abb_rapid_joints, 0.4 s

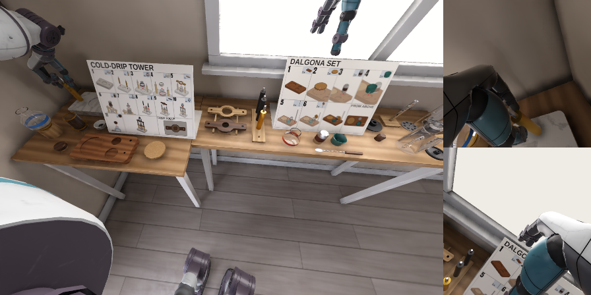R joints 117 38 -61 103 68 -88 40, 781 -78 382, -1 1 -100, 94 34 0, 119, tips 21 -14 152, 30 130 154, 6 130 155. L joints -20 103 28 64 72 -79 106, 557 963 130, 1 -1 -100, 45 -89 2, 16, tips 21 -32 153, 23 -84 154, 9 -53 90. Torso joints 379. Base. Camera 219 24 556, 52 19 -83, 35 -94 0
T_ROB_R: MoveAbsJ [117.0,38.0,-61.3,102.9,68.0,-88.1,39.7], vmax, fine, tool0;
T_ROB_R: g_MoveTo 119.0;
T_ROB_R: Set_thumb [21.3,-13.6,151.9];
T_ROB_R: Set_index [29.9,129.6,153.6];
T_ROB_R: Set_middle [5.8,130.3,154.5];
T_ROB_L: MoveAbsJ [-19.9,103.3,27.8,64.0,72.2,-79.3,105.8], vmax, fine, tool0;
T_ROB_L: g_MoveTo 16.0;
T_ROB_L: Set_thumb [21.1,-32.0,152.9];
T_ROB_L: Set_index [23.0,-83.8,154.3];
T_ROB_L: Set_middle [8.9,-53.0,90.4];
Set_torso [379.1];
Set_base [0.0,0.0,0.0];

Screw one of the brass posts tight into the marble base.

T_ROB_R: MoveAbsJ [117.0,38.0,-61.3,102.9,68.0,-88.0,39.7], vmax, fine, tool0;
T_ROB_R: Set_thumb [21.2,-13.5,151.9];
T_ROB_R: Set_index [30.0,129.5,153.6];
T_ROB_R: Set_middle [5.7,130.2,154.5];
T_ROB_L: MoveAbsJ [-25.9,108.2,28.6,58.2,79.6,-83.3,112.8], vmax, fine, tool0;
T_ROB_L: g_MoveTo 16.6;
T_ROB_L: Set_thumb [20.7,-32.6,153.2];
T_ROB_L: Set_index [22.7,-83.3,154.3];
T_ROB_L: Set_middle [8.9,-54.0,92.4];
